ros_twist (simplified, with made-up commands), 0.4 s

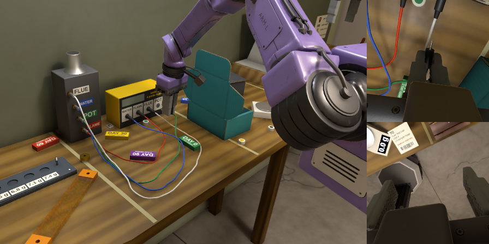R 509 -418 344, 0 0 -100, 0 -100 0, 94. L 593 197 68, 8 3 -100, 37 -93 0, 10. Base. Camera -190 642 510, 74 -48 -47, -51 -86 7

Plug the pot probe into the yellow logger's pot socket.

right_twist: {linear: {x: 0.000, y: 0.000, z: 0.000}, angular: {x: 0.00, y: 0.00, z: 0.00}}
right_gripper: {position: 0.094}
left_twist: {linear: {x: 0.091, y: -0.027, z: -0.052}, angular: {x: 0.01, y: 0.00, z: -0.17}}
left_gripper: {position: 0.000}
cmd_vel: {linear: {x: 0.000, y: 0.000}, angular: {z: 0.000}}
